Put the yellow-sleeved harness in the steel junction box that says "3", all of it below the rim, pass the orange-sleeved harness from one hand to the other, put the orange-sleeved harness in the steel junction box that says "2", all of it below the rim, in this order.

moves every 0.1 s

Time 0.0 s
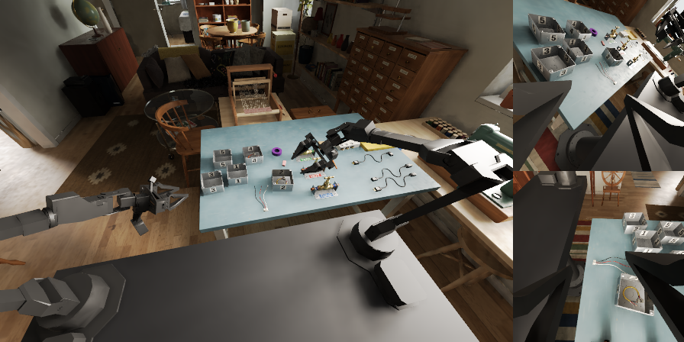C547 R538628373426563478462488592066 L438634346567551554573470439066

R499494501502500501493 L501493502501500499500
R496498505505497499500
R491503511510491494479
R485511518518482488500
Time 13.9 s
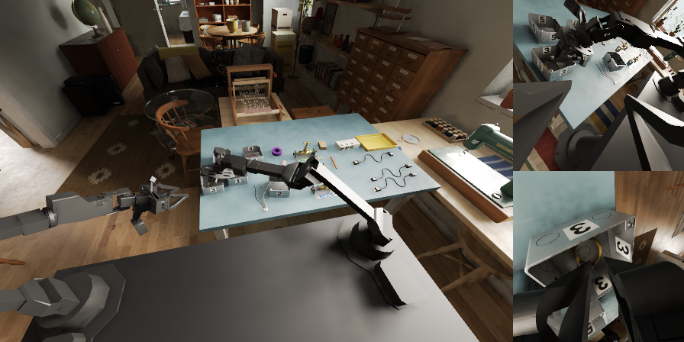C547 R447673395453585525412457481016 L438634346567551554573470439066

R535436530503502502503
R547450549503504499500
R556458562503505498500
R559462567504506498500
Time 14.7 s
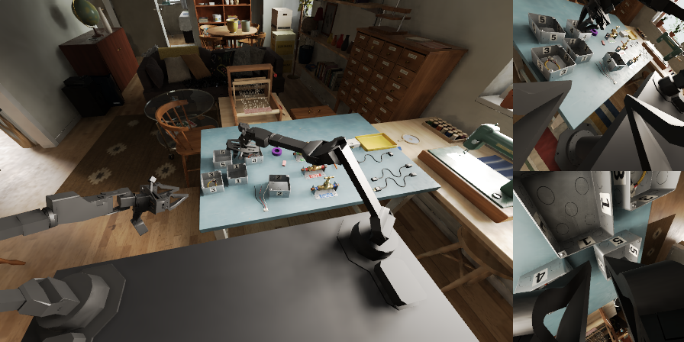C547 R478660424464588530407467486019 L438634346567551554573470439066

R552474563505505499500
R544477557
R533483548505504501500
R518495533
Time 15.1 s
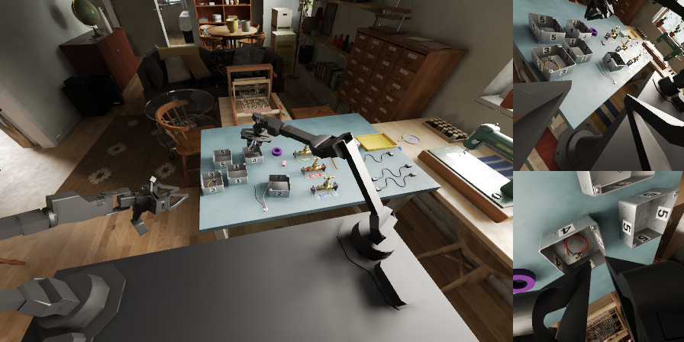C547 R494658442468589534405470489019 L438634346567551554573470439066

R504500520
R496498511
hold
hold
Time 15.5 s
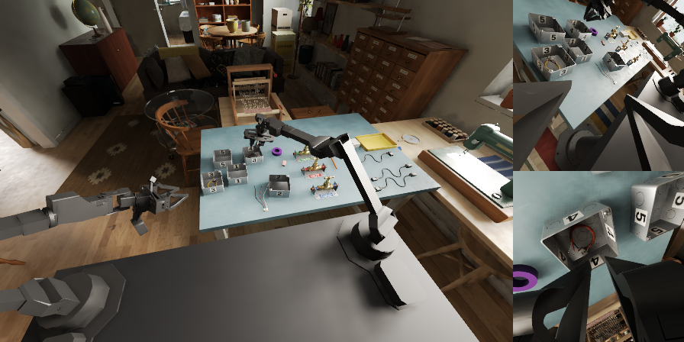C547 R496662446469589534405471490019 L438634346567551554573470439066

hold
hold
R494492506504496503500 L506491507508506503500
R492501507504491503500 L512489513515512508494
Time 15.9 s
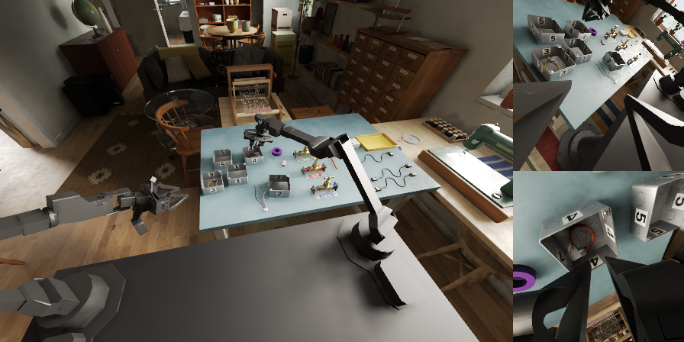C547 R495663446468589534405471488019 L439635346567551554572474435066

R490513508504487504500 L520487520523521515500
R489523511504486504500 L525485525529527520495
R489526513503489504500 L528486527534532523500
R488526514503494504500 L530486527536535525496
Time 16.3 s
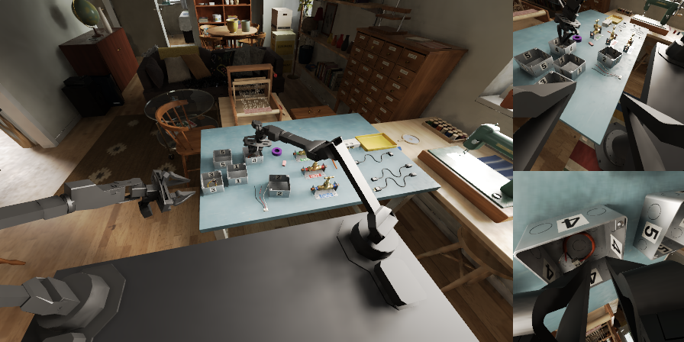C547 R492674447463588529408470474019 L446633352571552548549512414051

R487522513 L531487526537536525500
R486518511 L532487525537536524496
R487512510 L532487524538536524500
R488505508 L531487523537535523500
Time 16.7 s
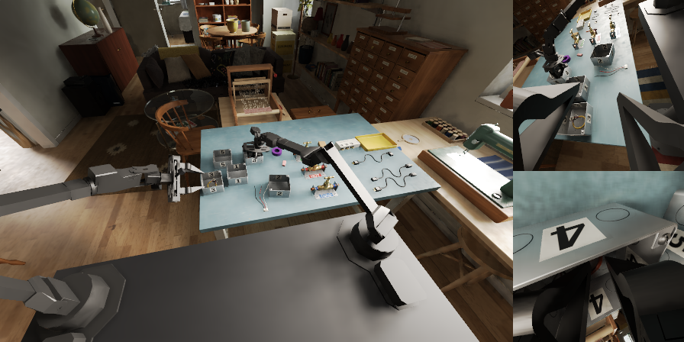C547 R490685449462588529409469473019 L455632360573556540504555416047

R489497506 L528487519533531519500
R492494504502499502481 L523488515526525515500
L516488511517516509500
R494494500 L510489507510508504497
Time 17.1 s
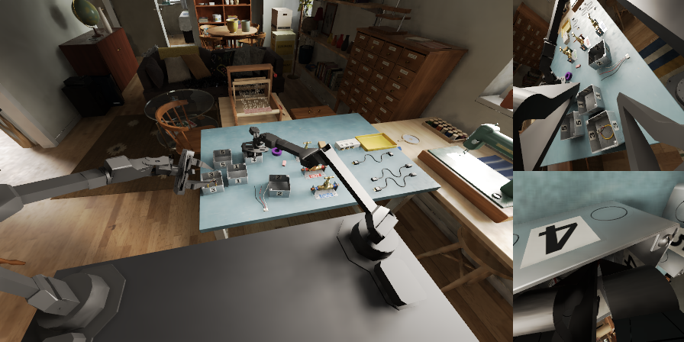C547 R488684450460587530409468472000 L460631364573559536474572435045

hold
hold
hold
R496481499505499498500
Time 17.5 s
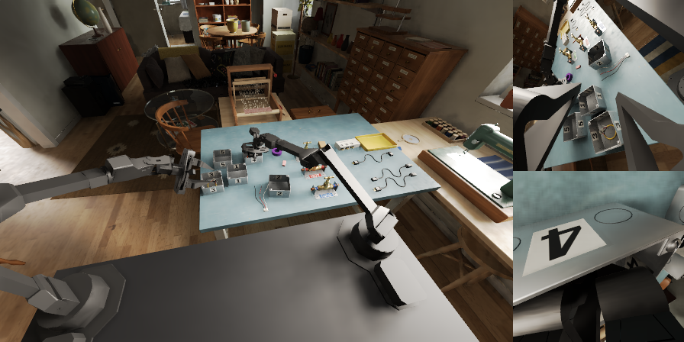C547 R488685450461587530409468472000 L460631364572559536472572437044

R495472497507498495515
R495470496508498495500
R497472498506498497500
hold
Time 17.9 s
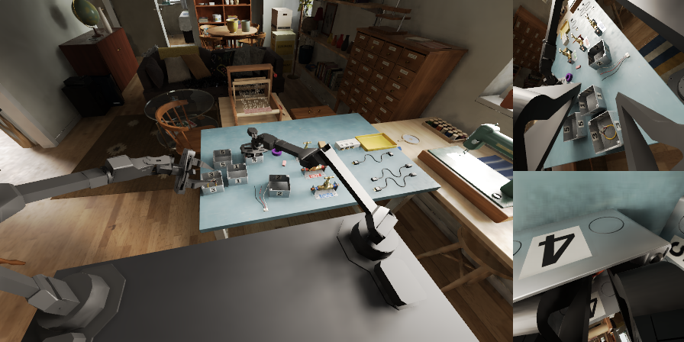C547 R489685448466588533408476470015 L460631364572559536472572437044

hold
hold
R492461503
R491449504505499504500
R491439504
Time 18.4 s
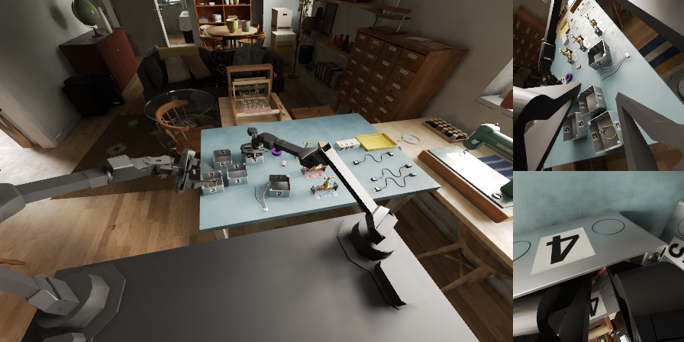C547 R489683448468589531408477470015 L460631364572559536472572437044

R490431505
R491429504
R492432503
R492441503
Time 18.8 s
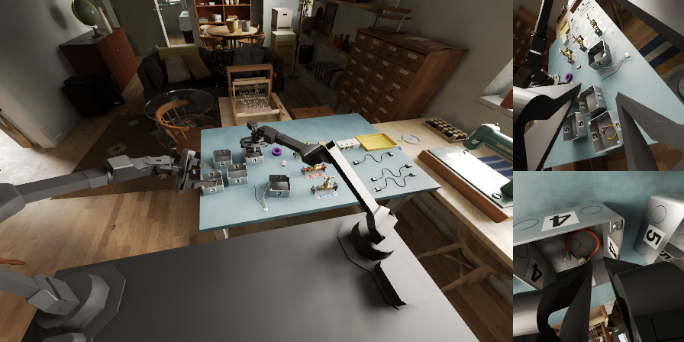C547 R489673447467589532408477469015 L461631364572559536472572437044

hold
hold
hold
hold
R499475502504503500500
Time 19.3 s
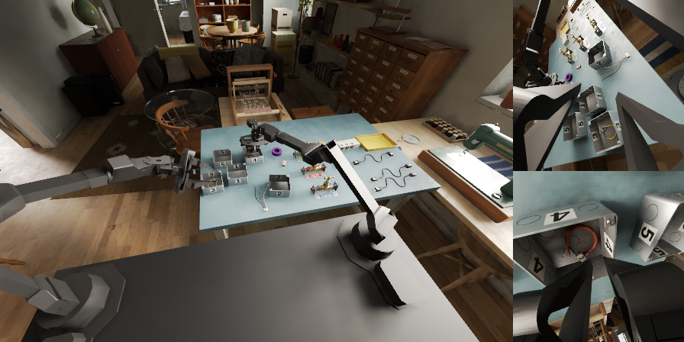C547 R489671447467589532408477469015 L461631364572559536472572437044

R506487501503505495500
R513496502503508490500
R516504503503510487500
R513511505503508489500
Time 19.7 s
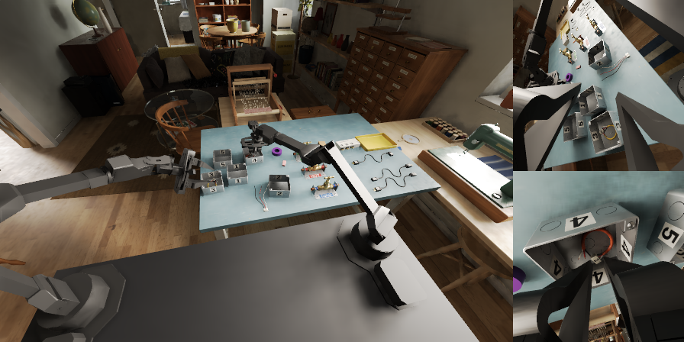C547 R495675448481592535403489478015 L461631364572559536472572437044

R507514507504506493500
R501513509
R497510511
R494506511
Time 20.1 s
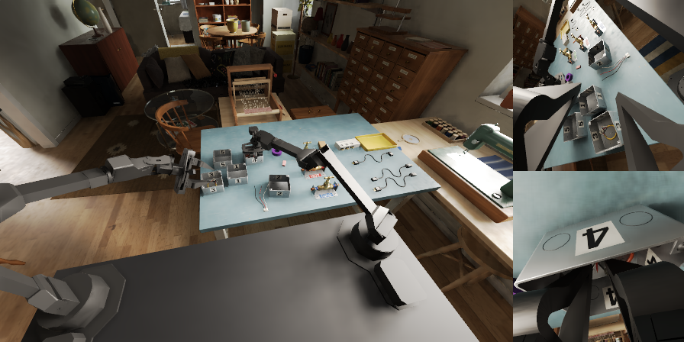C547 R497683449488593536402495481015 L461631364572559536472572437044

R494501511
R495495510
R497493508503500502485
hold
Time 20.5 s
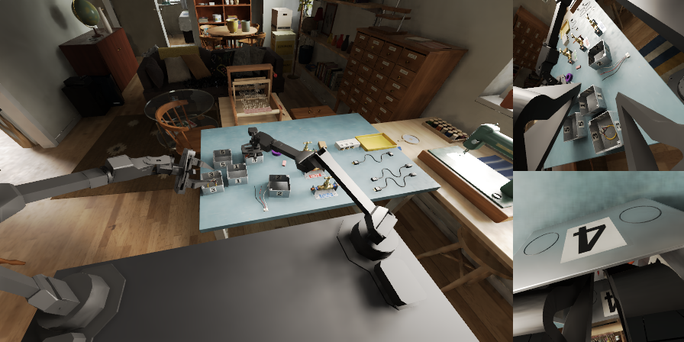C547 R496685451487592537402494481005 L461631364572559536472572437044

R499494505
hold
hold
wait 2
R498481501502500502500 L508489504508505501500
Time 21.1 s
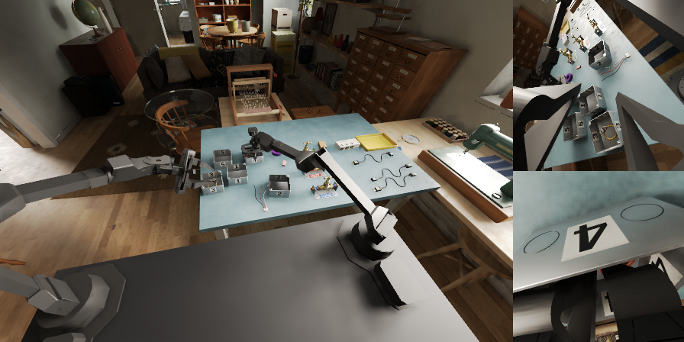C547 R496685451487592538402494481005 L461631364572559536472572437044

R498467497 L513489508514510504497
R500451492 L519488512522516509500
R501435489 L524488515528521512497
R498418489 L528487518532524514500
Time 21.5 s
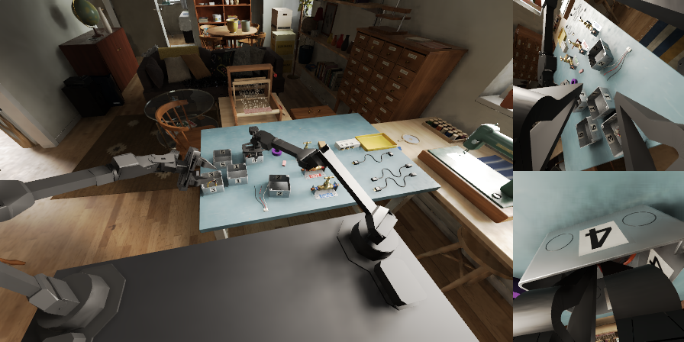C547 R498681448489593536402495482005 L464631367572559536457579455040

R497409489503499504500 L530486519534525515500
R498407489502501506500 L530485520535525515500
R500409487499504508500 L531484520535525516496
R503421479491512512500 L531484520535525516500
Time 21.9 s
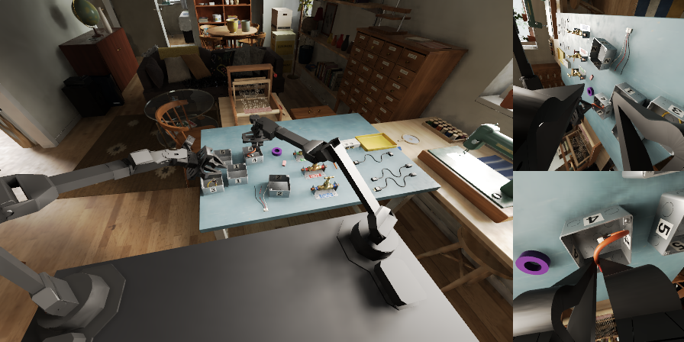C547 R499661444488593534402493483005 L472631373571560536435576499036

R506436469481520517500 L531483520535525516500
R509450460473527521500 L531484519536525516500
R513459456469530523500 L531484519536525515500
R514463453466532522500 L531484519536525515500
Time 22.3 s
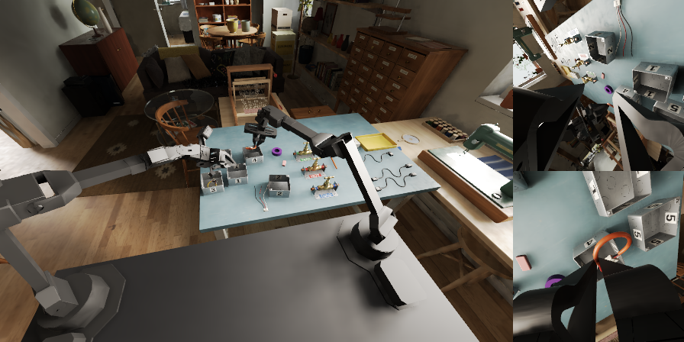C547 R501651432478597512404476513004 L481630378569561539428554544036

R513463451465533521500 L530484519535524515500
R511464451464533519500 L529483518534523515500
R510465451463533518500 L528484517533521514500
R509466453463533517500 L527487515527518511500
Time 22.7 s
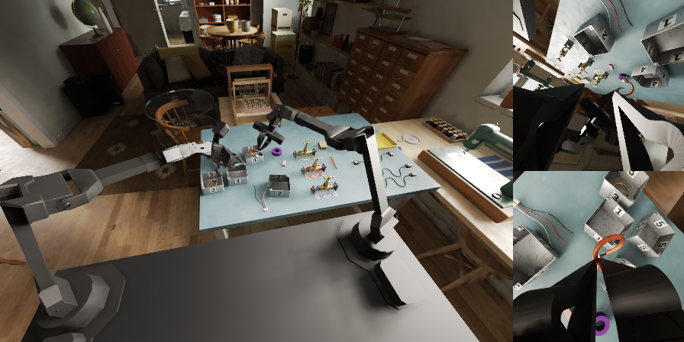C547 R505646416460590484422476558004 L488629384569559542437519576036

R509466455463532515500 L526490514521513508500
R507468462468528513500 L523493513
R506471470475523511500 L520495511
R504475481485515508500 L515493507
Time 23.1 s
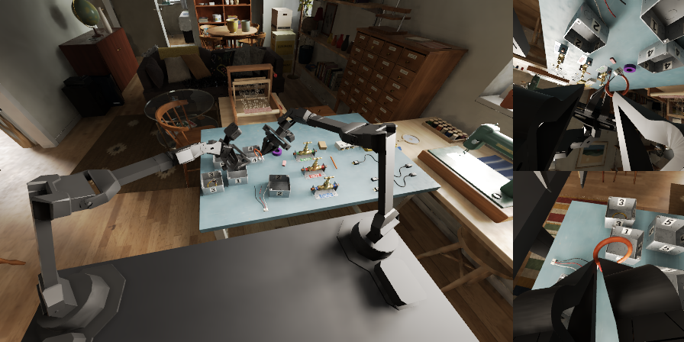C547 R507641403443575467447497585004 L495631388568559544445502584036

hold
hold
L506484500
hold
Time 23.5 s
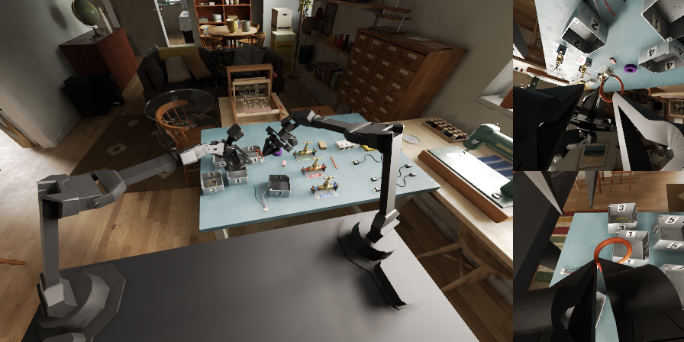C547 R508640400439571465453502588004 L496633389568559544446501584036

hold
hold
hold
hold
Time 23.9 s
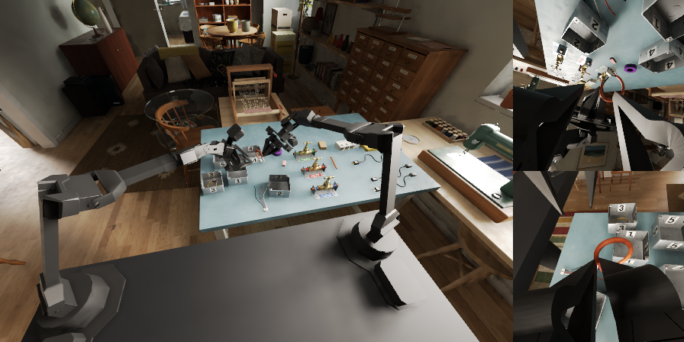C547 R508640400439571465453502588004 L496633389568559544446501584036

R499486501505494506500 L505483502506504499500
R499488501508485509500 L505482503511508501500
R500489499513474514500 L506480505517514504500
R500491499516466516500 L505479506522517506500
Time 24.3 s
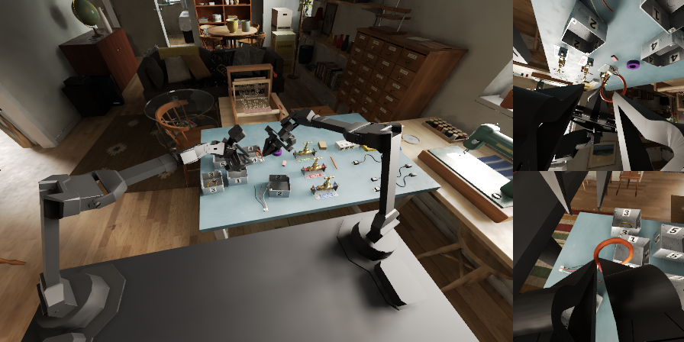C547 R508640399439569461441494580004 L497632389570558543453492588036

R501492497518461518500 L504478507524519507500
R502492496519458519500 L504478508526520507500
R503492495520457519500 L505477507526521507500
R503491495520458518500 L505477507525520506500
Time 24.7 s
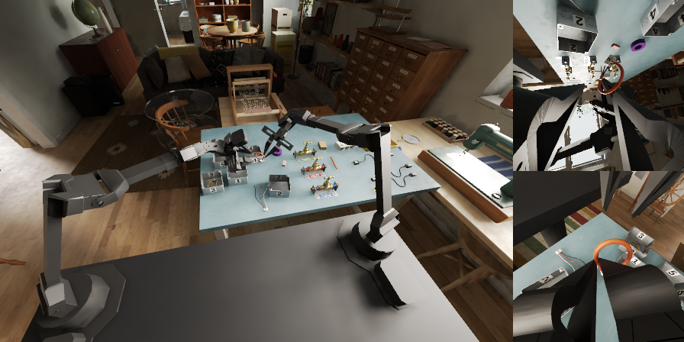C547 R509640398447567448416467543004 L499630390573555540478463590036

R501491495517464516500 L505478506522517505500
R499491495514471513500 L504480505517513503500
R497491496509481509500 L502481505512508501500
hold
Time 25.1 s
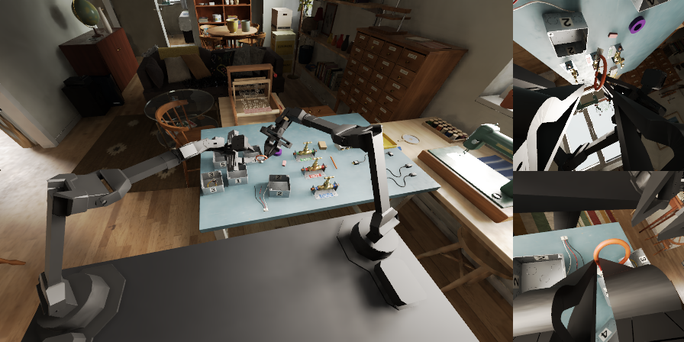C547 R511640396456568441413451507004 L500629390576553537497446584036

L500483505504501498500
hold
hold
hold
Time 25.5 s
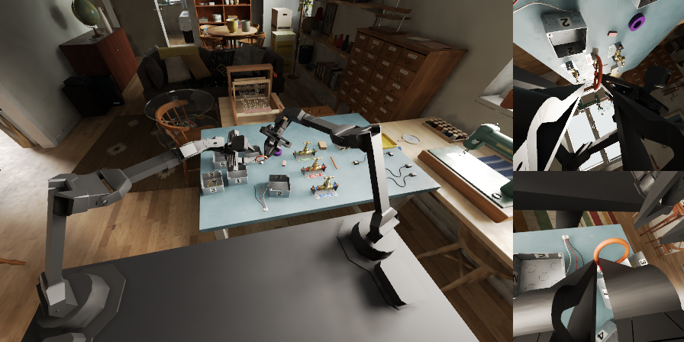C547 R511640396457568441414450504004 L500629390576553537498444583036

hold
hold
R497492500
hold
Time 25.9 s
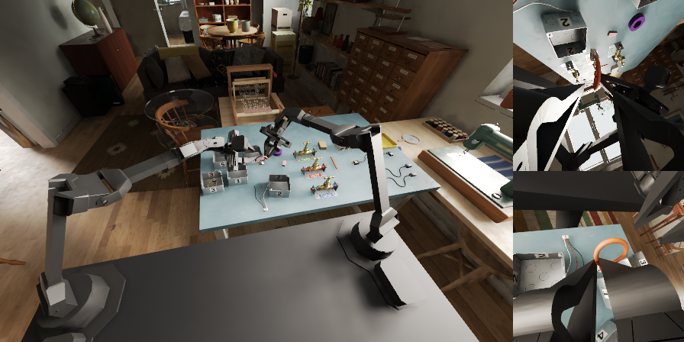C547 R511640396458568441414450504004 L500629390576553537498444583036

hold
hold
hold
hold
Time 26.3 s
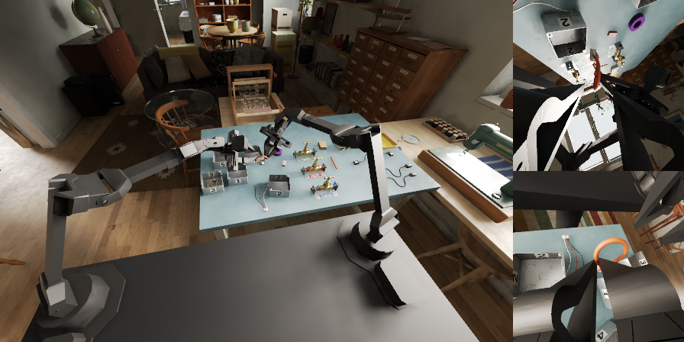C547 R511640396458568441414450504004 L500629390576553537498444583036

hold
hold
hold
hold
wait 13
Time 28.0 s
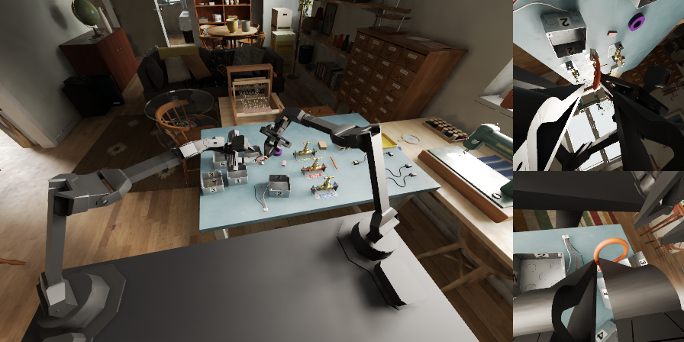C547 R511640396458568441414450504004 L500629390576553537498444583036

hold
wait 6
L501485504502499497497
L508490506498499495500
L516495508494498493493
